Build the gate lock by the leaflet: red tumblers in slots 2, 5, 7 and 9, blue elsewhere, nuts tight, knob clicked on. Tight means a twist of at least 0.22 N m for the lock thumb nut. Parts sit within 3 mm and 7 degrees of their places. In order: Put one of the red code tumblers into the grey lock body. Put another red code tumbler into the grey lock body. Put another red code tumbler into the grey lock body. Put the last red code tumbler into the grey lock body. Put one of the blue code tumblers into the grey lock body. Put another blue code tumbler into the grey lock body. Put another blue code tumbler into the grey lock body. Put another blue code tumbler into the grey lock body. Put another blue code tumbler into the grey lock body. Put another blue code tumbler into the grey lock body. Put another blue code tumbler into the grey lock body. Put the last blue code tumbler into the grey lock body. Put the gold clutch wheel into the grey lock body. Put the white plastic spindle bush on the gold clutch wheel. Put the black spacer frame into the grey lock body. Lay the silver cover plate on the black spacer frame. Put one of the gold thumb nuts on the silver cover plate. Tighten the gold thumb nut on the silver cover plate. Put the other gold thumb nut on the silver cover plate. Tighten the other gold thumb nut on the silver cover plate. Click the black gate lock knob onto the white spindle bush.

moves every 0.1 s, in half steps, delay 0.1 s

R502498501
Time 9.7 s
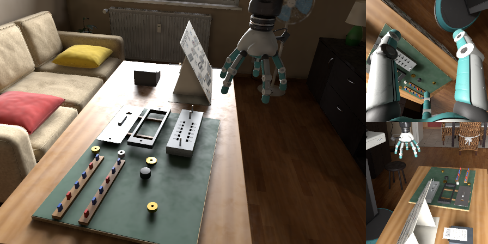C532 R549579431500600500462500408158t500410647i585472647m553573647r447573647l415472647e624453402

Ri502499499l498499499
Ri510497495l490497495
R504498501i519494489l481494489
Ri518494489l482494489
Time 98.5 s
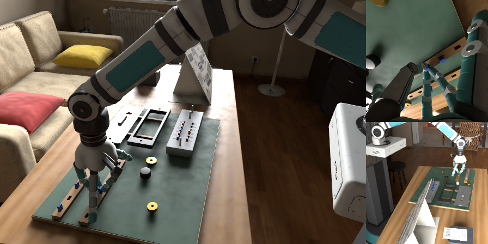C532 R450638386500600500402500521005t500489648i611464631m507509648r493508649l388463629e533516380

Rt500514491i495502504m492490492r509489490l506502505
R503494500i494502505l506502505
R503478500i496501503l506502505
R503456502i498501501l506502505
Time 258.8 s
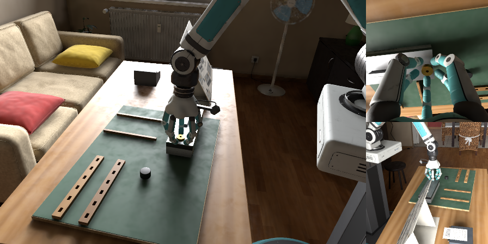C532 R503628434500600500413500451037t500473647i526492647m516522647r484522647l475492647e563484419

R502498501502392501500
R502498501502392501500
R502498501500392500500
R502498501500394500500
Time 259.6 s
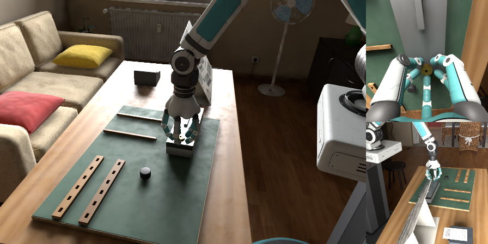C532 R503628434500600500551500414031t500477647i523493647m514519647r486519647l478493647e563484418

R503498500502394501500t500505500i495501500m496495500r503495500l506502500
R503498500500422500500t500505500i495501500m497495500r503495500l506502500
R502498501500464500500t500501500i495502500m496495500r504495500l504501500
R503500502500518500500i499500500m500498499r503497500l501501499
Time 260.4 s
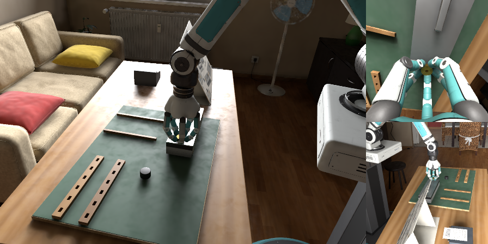C532 R503628434500600500544500410021t500481647i517494646m511515647r490516647l482495647e563484418

R504498501500608500500i489505494m491489493l515502493
R503498500500608500500r505487493
R502498501500606500500
R503498502500606500500
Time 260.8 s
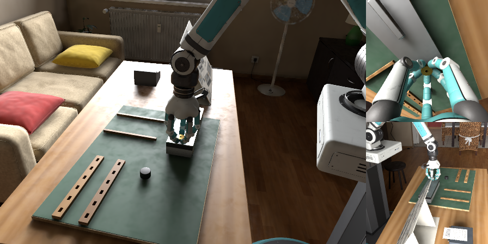C532 R503628434500600500467500406021t500481647i517494646m510515647r490515647l483495647e563484418

R503500502500608500500
R504498501500608500500
R504498501500608500500
R503500502499608502500
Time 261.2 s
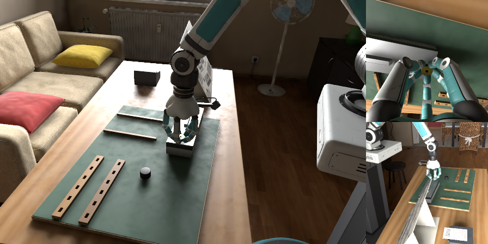C532 R503628434500600501409500458021t500481647i517494646m510515647r490515647l483495647e563484418

R503500502499608502500
R504498501500608500500i489505494r505486493l515502493
R504500501500608500500
R504500501500606500500
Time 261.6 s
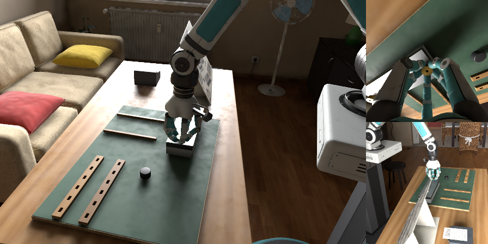C532 R503628434500600501407500536021t500481647i517495646m510516647r489515647l483494647e563484418

R504498501499606502500
R504500501499608502500
R504500501500608500500
R504500501498608499500
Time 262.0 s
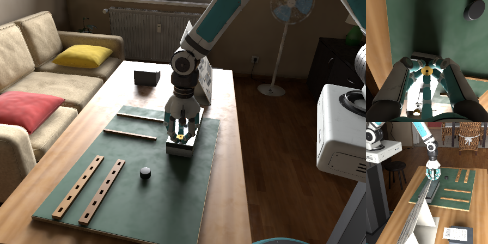C532 R503628434500600501460499592020t500481647i518495647m510516647r489514647l483493647e563484418

R504500501499608502500
R504500501500608500500i488503493l514504492
R503500500500606500500
R503500500500606500500
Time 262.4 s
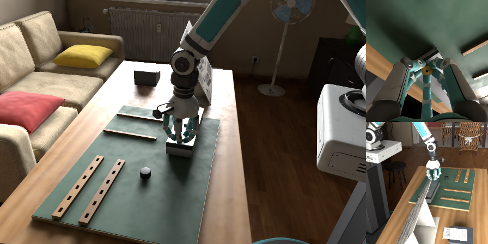C532 R503629434500600500537500593020t500481647i518495646m510516647r489514647l484493647e562485418

R503500500500608500500
R502500501500608500500
R502500501499608502500i488503494m493487493r505487493l513505493
R503500502500608503500
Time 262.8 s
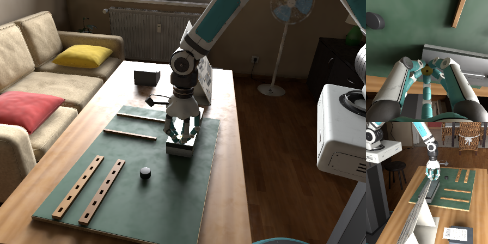C532 R503629434500600500592500538020t500481647i518495646m510515647r489514647l483493647e562485419

R503498502500594500500t500507497i492502496m496492495r503492495l509503495
R502498501500554500500t500502499i498501499m499498499r501498499l502501499
R502500501500518500500t500500499i500501500m500501500r500501500l500499500
Rt500499500i501500500m500501500l500499500
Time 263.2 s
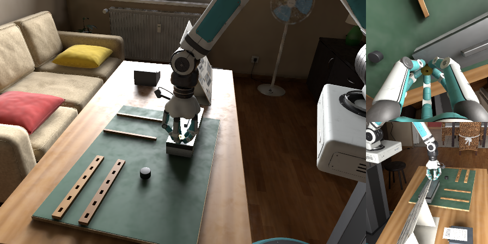C532 R503629434500600500600500495024t500479647i519494647m511516648r489516647l482493648e563485419

Ri501500500m500501500r499500500l500499500
Rt500499500i501500500r499500500l499500500
Rt500497499i504499499m502503499r497503499l497499499
Rt500493499i507498499m505506499r495506499l492498498
Rt500495500i506498500m505505500l493499499
Ri503499501m503503500r498504500l496499500
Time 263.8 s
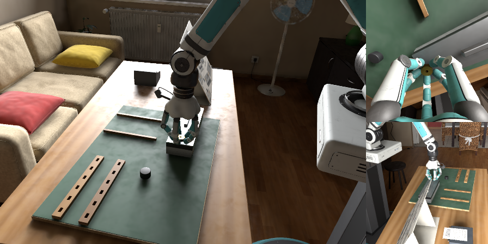C532 R503629434500600500600500495033t500474647i523493646m513520646r486519646l477492646e562485419

Rl499500501
hold
hold
R503496500500456500500
R503494500500412500500
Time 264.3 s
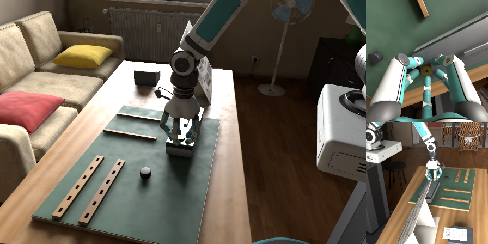C532 R503629434500600500600500499037t500473647i525492647m515522647r485522646l475491647e562485418

R503494500500394500500
R503496502500394500500
R503498502500394500500
R502498501500392500500
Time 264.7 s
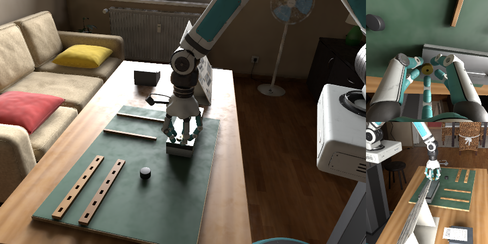C532 R503628434500600500572500569037t500473647i525492647m515522647r485522646l475491647e563484418

R502498501500392500500
R502498501500392500500
R504498501500394500500
R504498501500394500500
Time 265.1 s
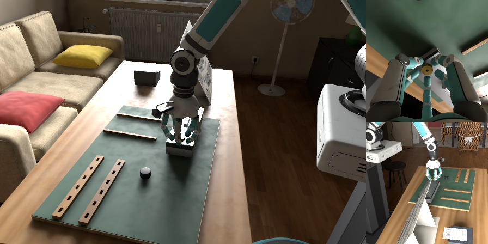C532 R503628434500600500501500600037t500473647i525492647m515522647r485522646l475491647e563484418

R502498501500392500500
R502498501500392500500
R502498501500392500500
R502498501500394500500
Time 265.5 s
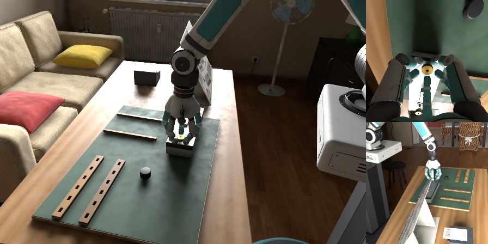C532 R503628434500600500429500571037t500473647i525492647m515522647r485522646l475491647e563484418

R502498501500394500500
R502500501500392500500
R503500500500392500500
R503498500500392500500
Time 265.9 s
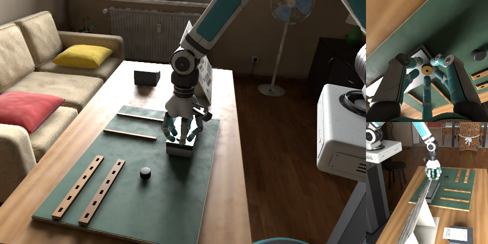C532 R503628434500600500400500499037t500473647i525492647m515522647r485522646l475491647e563484418

R502498501500392500500
R503498502500394500500
R503498502500394500500
R503498500500392500500
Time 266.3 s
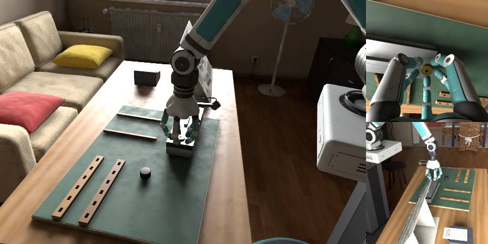C532 R503628434500600500431500428037t500473647i525492647m515522647r485522646l475491647e563484419

R503498500500392500500
R503498500502392501500
R502498501502394501500t500502500i499500500m500499500l502501500
R502498501500394500500t500506500i495501500m498496500r502497501l505502500
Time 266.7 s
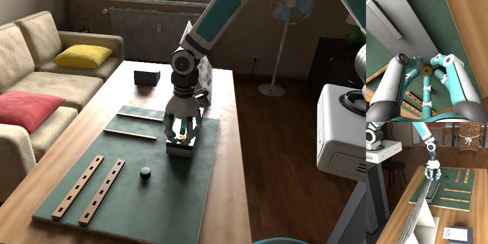C532 R503628434500600500503500400037t500473647i525492647m515522647r485522646l475491647e563484418

R502498501500392500500i495502500l506502500
R503498502500392500500t500506500i495502500m497496500r502496500l506502500
R504498501500394500500t500506500i495502500m497496500r503495500l506502500
R503498500500420500500t500502500i494502500m497496500r503495500l506502500
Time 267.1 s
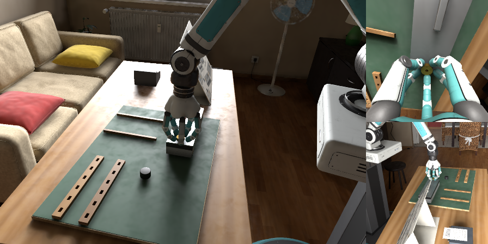C532 R503628434500600500574500432028t500479647i520494647m513518647r486519647l481493647e563484418

R503500500500464500500t500500499i494502500m497496500r503495500l501501499
R504500501500518500500i499500499m499499500r504495499
R504500501500570500500t500504498i495501497m498497498r502497498l506504497
R503500500500600500500t500508497i491503495m495494496r504494496l512505495
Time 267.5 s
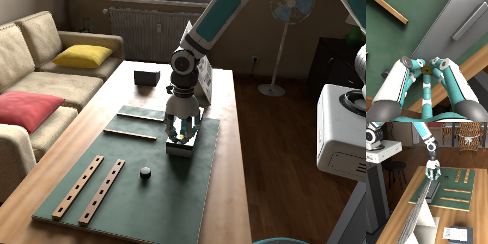C532 R503628434500600500581500442023t500479647i518494648m512515647r489515648l480493648e563484418

R502500501500608500500t500511495i487505493m492491493r506490493l517505492
R503500502500606500500t500511495i485505492m491490493r506489493l517504491
R504498501500606500500
R503498500500608500500i486504493l516504492
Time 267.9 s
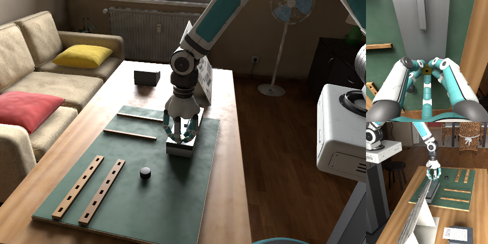C532 R503628434500600500516500401020t500482647i517496647m511515647r490515647l482494648e563484418

R503498500500608500500r506488493
R504498501499608502500
R504498501499608502500
R502498501500608500500
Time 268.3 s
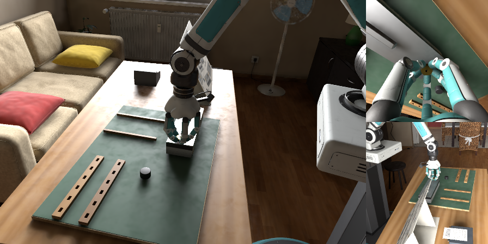C532 R503628434500600500441500420020t500482647i517496647m511515647r489515647l482493648e563484418

R502498501500608500500
R502498501500608500500
R503500502500608500500
R503500502499606502500
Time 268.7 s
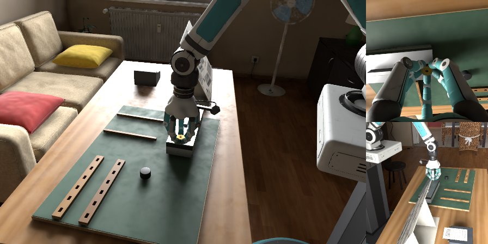C532 R503628434500600500401500486020t500482647i517496647m511515647r490515647l482493648e562484418

R504498501499606502500
R504498501500608500500
R504500501500608500500
R504500501500608500500
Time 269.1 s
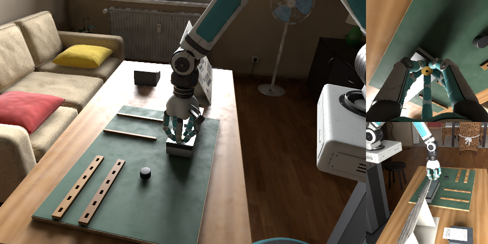C532 R503628434500600501421500561020t500482647i517496647m511515647r490515647l483494648e563484418

R504498501499608502500
R504500501499608502500
R504500501500608500500
R504498501500608500500t500509496i486502493m490490493r505487493l516503492
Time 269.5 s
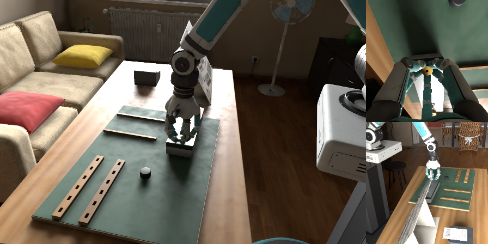C532 R503629434500600500489500599020t500482647i517496647m511515647r490515647l483493648e563484418

R504500501500608500500
R504500501500608500500
R504500501500606500500
R504500501500606500500
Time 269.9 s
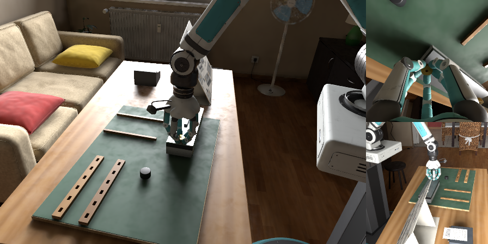C532 R503629434500600500563500578020t500482647i517496647m511515647r489515646l483492648e562485418

R504500501500608500500
R503500500500608500500
R503500500500594500500t500506497i491502495m494493495r504492496l510503495
R503500500500556500500t500501499i498500499m499498499r501498499l503501499
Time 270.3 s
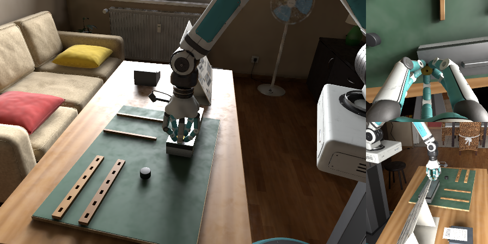C532 R503629434500600500599500511020t500482647i517496647m511515647r489514646l483492648e562485418

Rt500499500i501500500m500501500r500501500l499500500
Rm500501500
Rt500499500m500501500r499500500l499500500
Ri501500500r499501500
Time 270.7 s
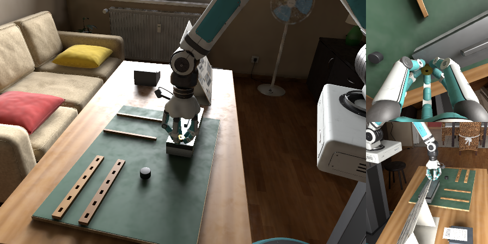C532 R503629434500600500600500495024t500479647i519495648m512517647r489516647l481492648e562485418

Rt500496500i503499500m502503500r497503500l496499500
Rt500493500i508496499m504507500r495506500l492498499
Rt500495500r496505500l494499499
Rt500497499i504497499m502503500r498503500l496500499
Ri501499500
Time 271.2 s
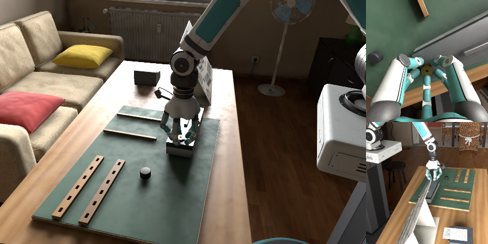C532 R503629434500600500600500495037t500474647i526492647m515522647r484521647l475491647e562485418

hold
Rl500501500
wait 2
R504496501500456500500
R504494501500412500500
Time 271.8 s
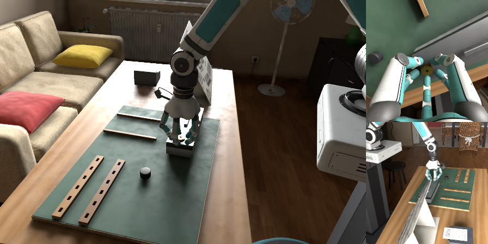C532 R503629434500600500600500507037t500473646i526492647m516522647r484521647l475492647e562485418

R502496501499394502500
R502498501499392502500
R502498501500392500500
R502498501500394500500
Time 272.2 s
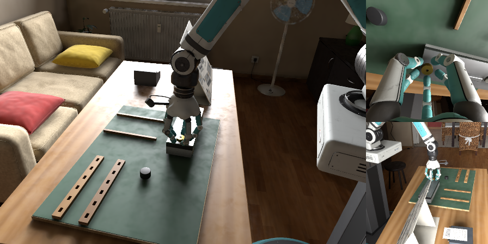C532 R503628434500600500565500576037t500473646i526492647m516522647r484521647l475492647e563484418

R502498501500394500500
R504498501500392500500
R503498500500392500500
R502498501500392500500
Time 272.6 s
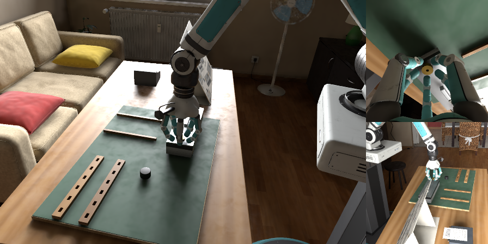C532 R503628434500600500491500600037t500473646i526492647m516522647r484521647l475492647e563484418

R502498501500392500500
R503498502500394500500
R502498501500394500500
R502498501500392500500
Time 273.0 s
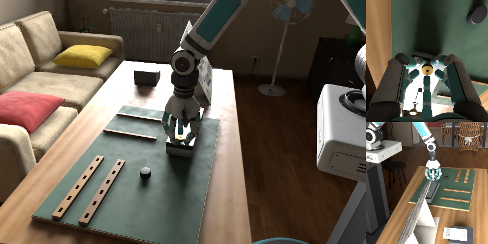C532 R503628434500600500423500564037t500473646i526492647m516522647r484521647l475492647e563484418

R503498500500392500500
R504498501500394500500
R502498501500394500500
R502498501500392500500
